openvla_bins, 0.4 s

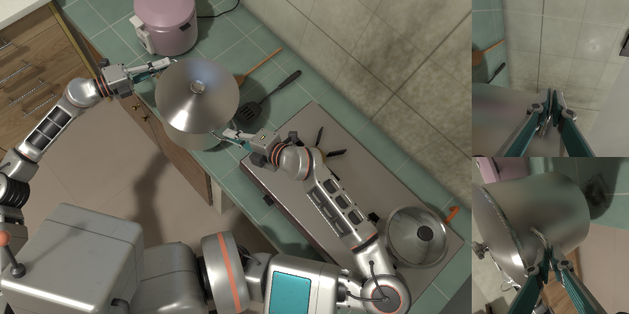R -17 -63 1021, -70 -30 65, 33 67 66, 7. L -216 -283 1063, 90 -39 21, 10 -28 -96, 8. Camera 1195, 4 -33 -94

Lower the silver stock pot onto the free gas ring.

128 123 120 129 127 130 0 128 127 128 123 133 127 0
